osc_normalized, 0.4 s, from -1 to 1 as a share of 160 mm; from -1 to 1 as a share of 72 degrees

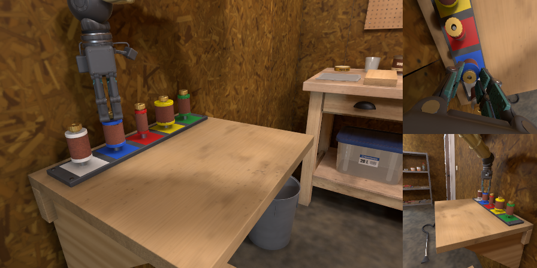R 965 -336 996, 0 0 -100, -54 84 0, 35. Base. Camera 631 208 1165, 19 -91 -37, -98 -19 -4

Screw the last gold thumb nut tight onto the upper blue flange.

[0.001, 0.001, 0.000, 0.000, 0.000, 0.186, 0.37, 0.000, 0.000, 0.000]
